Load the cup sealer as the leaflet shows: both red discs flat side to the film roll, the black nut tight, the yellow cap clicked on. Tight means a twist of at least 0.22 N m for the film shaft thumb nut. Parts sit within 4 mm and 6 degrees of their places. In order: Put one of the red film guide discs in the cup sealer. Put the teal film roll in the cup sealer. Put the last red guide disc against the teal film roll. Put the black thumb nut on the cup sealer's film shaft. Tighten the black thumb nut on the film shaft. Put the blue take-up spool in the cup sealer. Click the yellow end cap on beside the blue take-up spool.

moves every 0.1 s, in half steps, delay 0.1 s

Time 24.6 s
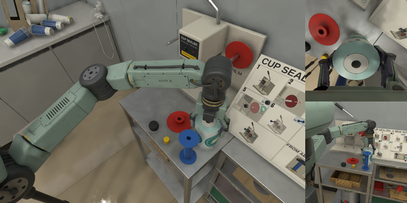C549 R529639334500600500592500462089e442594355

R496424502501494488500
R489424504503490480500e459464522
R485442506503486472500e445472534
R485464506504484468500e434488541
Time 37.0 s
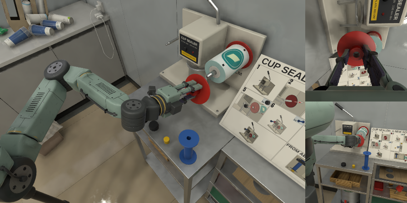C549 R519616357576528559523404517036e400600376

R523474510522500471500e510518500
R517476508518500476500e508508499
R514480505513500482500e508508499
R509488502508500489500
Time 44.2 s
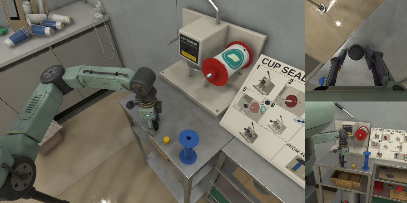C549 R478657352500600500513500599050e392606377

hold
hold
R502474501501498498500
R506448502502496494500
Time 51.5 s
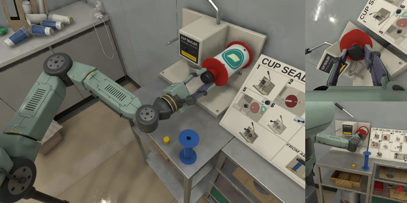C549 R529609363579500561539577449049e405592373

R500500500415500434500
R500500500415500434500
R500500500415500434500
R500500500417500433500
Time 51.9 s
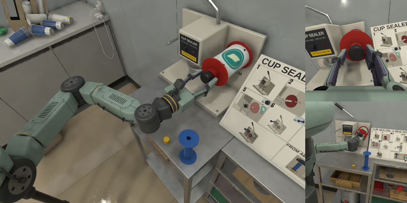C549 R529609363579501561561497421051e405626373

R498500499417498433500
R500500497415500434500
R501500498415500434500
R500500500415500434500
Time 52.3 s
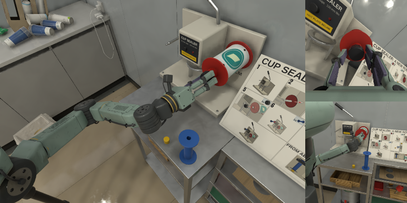C549 R529609363579501561542427446051e410651363

R500502500415498434500
R500500500417498433500e527576433
R501500498416500432500
R501500498416500432500
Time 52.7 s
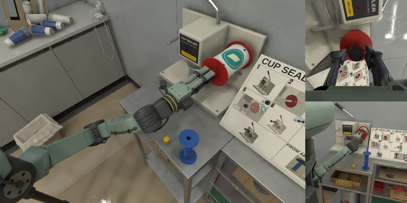C549 R529609363579500561504400495051e414664352

R498500499416500435500
R498500499415500434500e523538440
R500500500415498434500
R500500500416498435500
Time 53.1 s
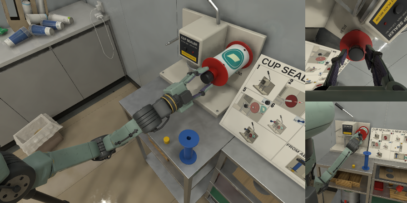C549 R529609363579500561455433559051e421677336

R501500498416500435500
R500500500416500435500e517516458
R500500500416500435500
R500500500415498434500
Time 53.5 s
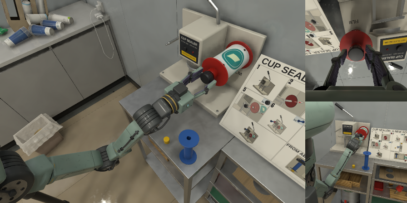C549 R529609363579500561439506579051e425681326

R500500500416498435500
R500500500416500435500
R500500500415500434500e510506470
R501498498415500434500
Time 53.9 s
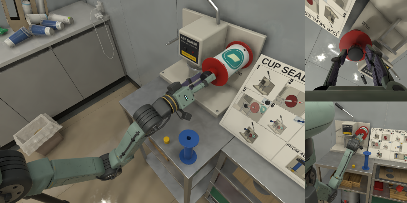C549 R529609363579500561460575552051e428682318

R500500500416500435500
R500502500415500434500
R500500500413498433500
R498498499419498437500
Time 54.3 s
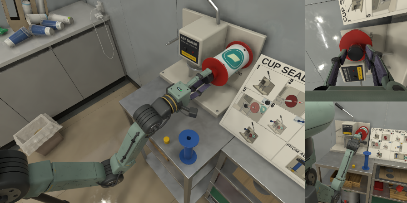C549 R529609363579500561505600494051e430683311

R500500500450500463500
R500500500
hold
hold
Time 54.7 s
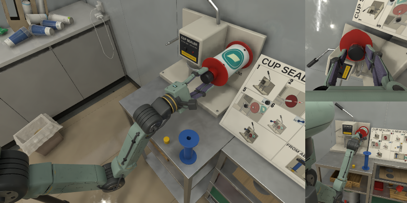C549 R529609363579500561521594472051e431683309

R500500500535500526485e492500517
R500500500570500553500
R499500502585500563500
R500500500584500565500
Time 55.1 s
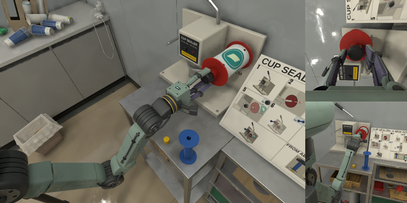C549 R529609363579500561491599512051e429683313

R500500500587500567500
R500500500585500566500e487494538
R500500500585500566500
R500502500584500565500
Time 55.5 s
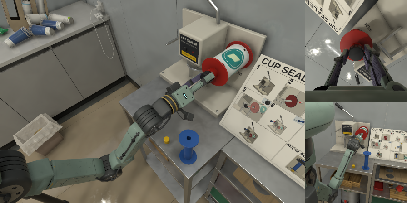C549 R529609363579500561454566560042e428682318

R500502500584500565500
R500502500587500567500e483488542
R500502500585500566500
R500502500584500565500
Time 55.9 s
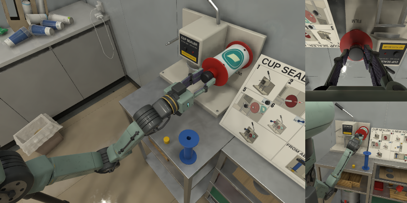C549 R529609363579500561439492579042e424681326

R500502500584498565500
R500502500585498566500e479474552
R500502500584500565500
R500502500587500567500
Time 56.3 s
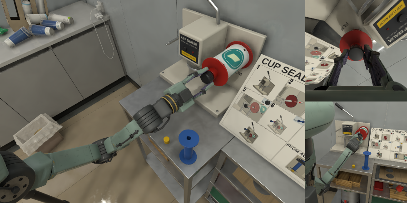C549 R529609363579500561465418545042e419675339

R500502500587500567500
R500500500585500566500e475450566
R500500500584500565500
R500500500585500566500
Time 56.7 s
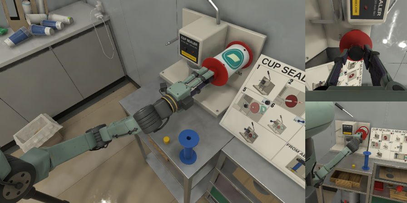C549 R529609363579500561511402485042e414665352

R498500499585500566500e471420568
R498502499585500566500
R498502499585500566500
R498502499584500565500
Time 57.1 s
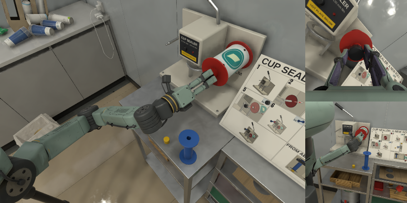C549 R529609363579500561547436439042e410651363

R498502499585500566500
R498502499585500566500e484372541
R498502499585500566500
R498502499584500565500
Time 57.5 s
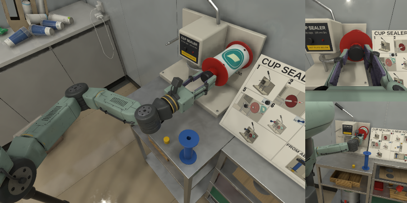C549 R529609363579500561560520422042e405621374

R498502499587500567500
R498502499585500566500
R498502499584498565500
R498502499577498560500
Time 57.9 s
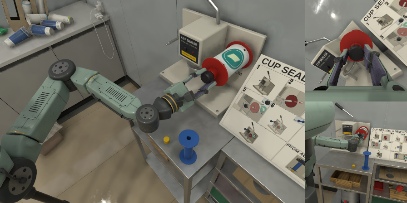C549 R529609363579500561533584457042e405593373

R498502499550498540500
hold
R498502499502500501500
hold
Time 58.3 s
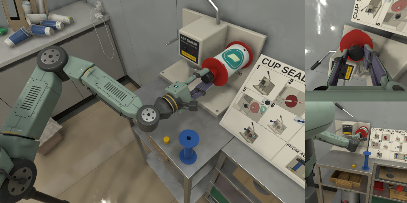C549 R529609363579500561517596478042e407583371

hold
R498502499463500472515
R498502499428500446509
R500502497413500433500
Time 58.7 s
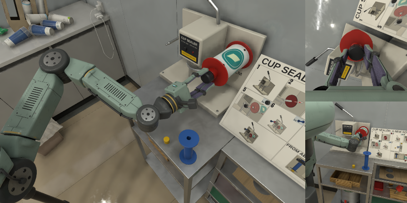C549 R529610364579501561534583456047e405593374

R501496496413500432500
R501498496413500432500
R501496498416500432500
R502498497414500431500
